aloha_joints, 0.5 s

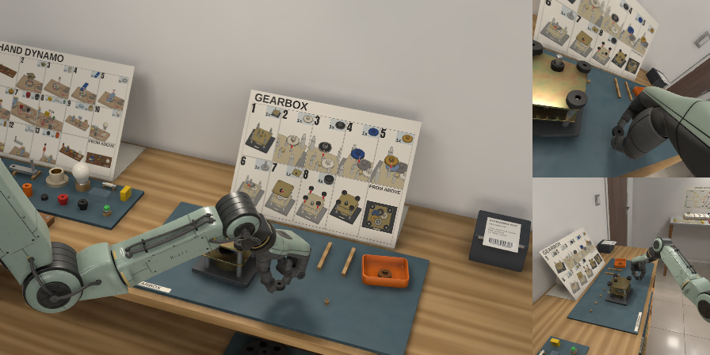R joints 59 16 94 13 -74 -21, 442 -472 919, 2 -1 -100, 79 -61 2, 8, tips 20 39 148, 21 78 149, 8 53 76, -14 51 68. Torso joints 735. Camera -777 -712 1944, 83 19 -53, 25 -97 4
[1.025, 0.272, 1.639, 0.234, -1.290, -0.359, 0.07, 0.020, 0.039, 0.148, 0.021, 0.078, 0.149, 0.008, 0.053, 0.076, -0.014, 0.051, 0.068, 0.735]

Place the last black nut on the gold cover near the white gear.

[0.985, 0.261, 1.805, 0.277, -1.464, -0.400, 0.00, 0.021, 0.050, 0.145, 0.022, 0.066, 0.146, 0.008, 0.053, 0.076, -0.014, 0.051, 0.067, 0.735]
